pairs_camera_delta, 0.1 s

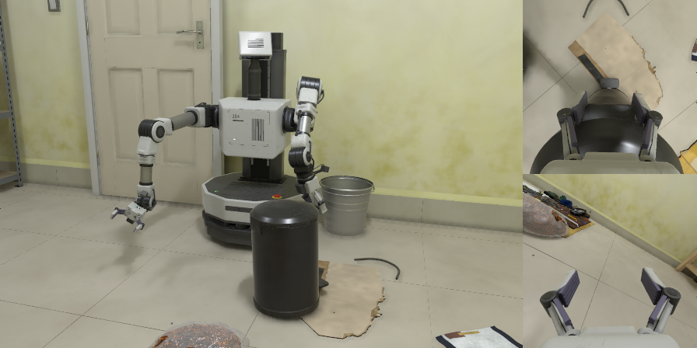R -542 196 1859, -17 33 -93, -85 -52 -3, 96. L 207 127 1784, 32 85 41, 53 20 -83, 72. Camera 930, 1 -97 -25

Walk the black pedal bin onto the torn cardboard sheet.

R: position x=+0 y=+0 z=+0 | L: position x=+0 y=+0 z=+0 rotation rx=+0.8 ry=-0.7 rz=+0.7 grip=+16
